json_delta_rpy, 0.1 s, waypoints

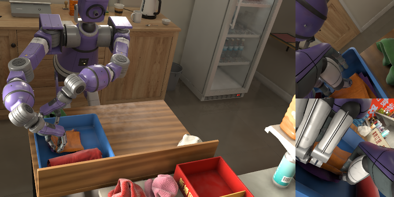R 637 -241 37, 9 14 -99, 1 99 14, 0, tips 14 35 125, 19 50 125, 5 49 125, -13 47 121. L 536 -260 76, 11 0 -99, 1 100 0, 28, tips 15 -25 124, 21 -68 125, 4 -68 125, -12 -69 121. Base. Camera 1634 -404 927, -75 41 -52, 39 91 16

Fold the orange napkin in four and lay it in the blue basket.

{"right": {"position": {"x": -0.5, "y": -0.3, "z": 0.5}, "thumb": {"thumb_x": 2.7, "thumb_y": 19.6, "thumb_z": -6.7}, "index": {"index_x": 0.9, "index_y": -11.9, "index_z": -4.5}, "middle": {"middle_x": 0.0, "middle_y": -4.5, "middle_z": -2.0}, "ring": {"ring_x": 0.0, "ring_y": -0.1, "ring_z": 0.0}}, "left": {"position": {"x": -0.4, "y": 2.5, "z": 13.5}, "rotation": {"roll": 0.6, "pitch": 0.1, "yaw": 0.1}, "grip": 0.30, "thumb": {"thumb_x": 0.2, "thumb_y": -0.1, "thumb_z": 0.0}, "index": {"index_x": 0.0, "index_y": -0.1, "index_z": 0.0}, "middle": {"middle_x": 0.1, "middle_y": 0.6, "middle_z": -0.6}, "ring": {"ring_x": -0.2, "ring_y": -0.3, "ring_z": 0.3}}, "base": {"forward": 0.2, "left": -0.6, "turn_left": 0.0}}
